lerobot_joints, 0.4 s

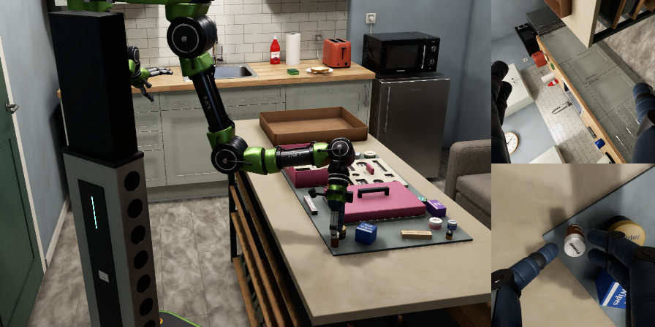R joints 69 10 91 -41 -101 -95, 177 -659 62, 0 0 -100, 95 32 0, 30, tips 0 -24 145, 12 23 147, -12 23 147. L joints 26 -3 142 0 -109 -48, 499 350 315, 89 -10 -45, -36 45 -82, 126, tips 0 75 145, 12 -74 147, -12 -74 147. Torso joints 756. Base. Camera -1055 -1222 827, 75 54 -38, 58 -82 -2
{"right_j1.pos": 68.7, "right_j2.pos": 10.1, "right_j3.pos": 91.4, "right_j4.pos": -40.6, "right_j5.pos": -100.7, "right_j6.pos": -95.2, "right_grip.pos": 24, "right_thumb_x.pos": 0.0, "right_thumb_y.pos": -24.0, "right_thumb_z.pos": 145.4, "right_index_x.pos": 11.5, "right_index_y.pos": 22.6, "right_index_z.pos": 146.8, "right_middle_x.pos": -11.5, "right_middle_y.pos": 22.8, "right_middle_z.pos": 146.6, "left_j1.pos": 26.0, "left_j2.pos": -3.0, "left_j3.pos": 141.7, "left_j4.pos": 0.2, "left_j5.pos": -109.0, "left_j6.pos": -47.6, "left_grip.pos": 100, "left_thumb_x.pos": 0.0, "left_thumb_y.pos": 75.2, "left_thumb_z.pos": 145.4, "left_index_x.pos": 11.5, "left_index_y.pos": -74.1, "left_index_z.pos": 146.5, "left_middle_x.pos": -11.5, "left_middle_y.pos": -74.1, "left_middle_z.pos": 146.5, "t1.pos": 755.5, "forward.pos": 0.0, "left.pos": 0.0, "turn_left.pos": 0.0}

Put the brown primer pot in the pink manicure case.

{"right_j1.pos": 68.8, "right_j2.pos": 10.1, "right_j3.pos": 90.3, "right_j4.pos": -40.4, "right_j5.pos": -99.8, "right_j6.pos": -94.5, "right_grip.pos": 11, "right_thumb_x.pos": 0.0, "right_thumb_y.pos": -15.6, "right_thumb_z.pos": 145.4, "right_index_x.pos": 11.5, "right_index_y.pos": 13.5, "right_index_z.pos": 146.8, "right_middle_x.pos": -11.5, "right_middle_y.pos": 14.6, "right_middle_z.pos": 146.6, "left_j1.pos": 26.1, "left_j2.pos": -3.0, "left_j3.pos": 141.7, "left_j4.pos": 0.2, "left_j5.pos": -109.0, "left_j6.pos": -47.6, "left_grip.pos": 100, "left_thumb_x.pos": 0.0, "left_thumb_y.pos": 75.2, "left_thumb_z.pos": 145.4, "left_index_x.pos": 11.5, "left_index_y.pos": -74.1, "left_index_z.pos": 146.5, "left_middle_x.pos": -11.5, "left_middle_y.pos": -74.1, "left_middle_z.pos": 146.5, "t1.pos": 755.5, "forward.pos": 0.0, "left.pos": 0.0, "turn_left.pos": 0.0}
